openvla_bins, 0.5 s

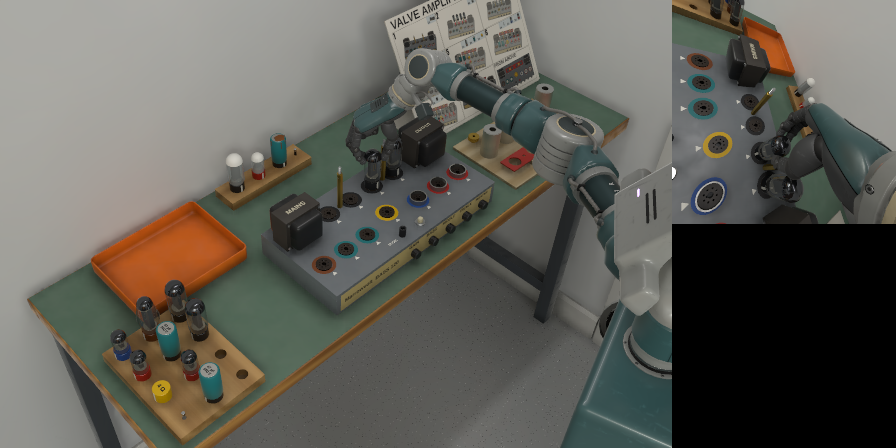R 74 -139 1611, 2 72 70, -100 4 -2, 27, tips 15 24 124, 24 66 125, 6 65 124, -11 43 56, -22 42 51. Base. Camera 1175, 0 -71 -70

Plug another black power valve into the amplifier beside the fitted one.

127 112 113 128 128 128 92 126 110 132 129 139 130 129 139 130 128 128 128 128 128 128 128 128 128
